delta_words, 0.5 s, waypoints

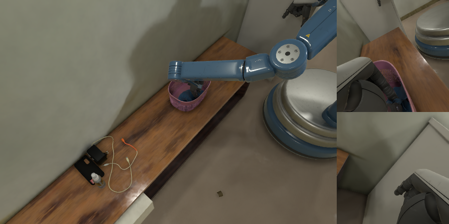R 745 859 1209, 0 100 0, -45 0 89, 96, tips 21 -15 175, 21 143 178, 9 62 105, -14 57 93, -30 56 85. L 151 987 774, 11 99 -8, -58 0 -82, 0, tips 21 -53 177, 24 -73 178, 9 -62 92, -14 -58 82, -31 -58 75. Camera 1038, 0 84 55, 100 1 0

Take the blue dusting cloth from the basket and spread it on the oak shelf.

R left 25 up 21 near 40 tipnear 3 ccw 3 tipleft 12 close 23t500514501i500482500m500500500r500500500l500500500 L left 6 up 55 away 5t502478492i504521492m500497497r500498497l500499498
